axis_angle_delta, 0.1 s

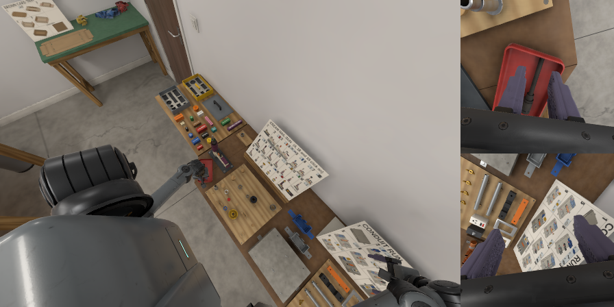R 510 -392 390, 0 0 -100, 74 67 0, 94. L 205 367 65, 0 0 -100, -90 44 0, 32. Base. Camera 195 48 1054, 24 33 -91, 81 -59 0

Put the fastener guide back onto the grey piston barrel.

right position: 0.0 0.0 0.0
left position: 1.1 -3.0 2.9; rotation: -0.03 0.02 1.00 7.5
base: 0.0 0.0 0.0
